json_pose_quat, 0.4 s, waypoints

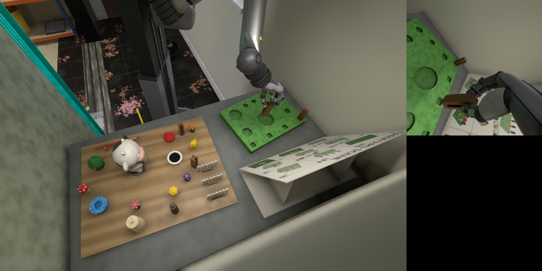R 470 -360 192, 12 -20 -97, 94 33 4, 14, tips 12 26 104, 20 53 105, 5 54 105, -8 36 48. Base. Camera 309 -852 702, -8 53 -84, 99 17 1
{"arm": {"position": [0.470, -0.360, 0.192], "rotation": [0.107, 0.576, 0.809, -0.049], "gripper": 0.014, "thumb": [0.012, 0.026, 0.104], "index": [0.020, 0.053, 0.105], "middle": [0.005, 0.054, 0.105], "ring": [-0.008, 0.036, 0.048]}, "base": [0.000, 0.000, 0.000]}

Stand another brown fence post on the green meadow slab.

{"arm": {"position": [0.566, -0.328, 0.138], "rotation": [0.141, 0.456, 0.878, -0.050], "gripper": 0.000, "thumb": [0.013, 0.039, 0.101], "index": [0.019, 0.047, 0.103], "middle": [0.005, 0.048, 0.103]}}
